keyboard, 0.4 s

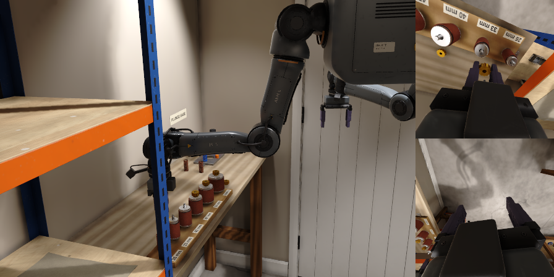R 533 413 1596, 0 100 0, 99 0 -10, 94. L -163 545 1089, 0 100 0, -21 0 -98, 27. Base. Camera 668, -1 27 96, 100 4 0

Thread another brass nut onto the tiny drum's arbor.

L> d2 r8 s41 k1 q46 x12
